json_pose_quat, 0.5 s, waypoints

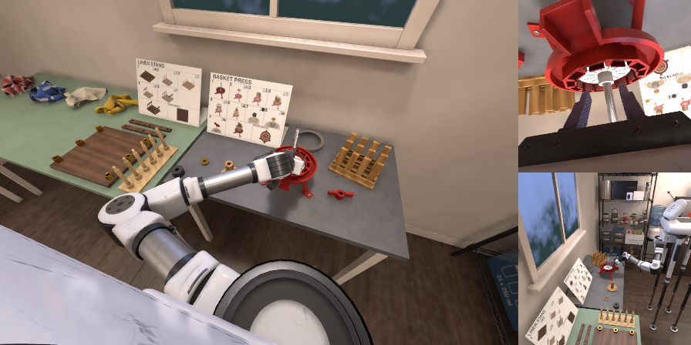R 756 76 151, 75 -8 -65, 10 99 0, 46. Base. Camera 242 25 691, 60 21 -77, 33 -94 0
{"arm": {"position": [0.756, 0.076, 0.151], "rotation": [0.415, 0.046, 0.908, -0.023], "gripper": 0.046}, "base": [0.000, 0.000, 0.000]}

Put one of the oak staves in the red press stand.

{"arm": {"position": [0.730, 0.024, 0.172], "rotation": [0.278, 0.297, 0.909, -0.090], "gripper": 0.030}}
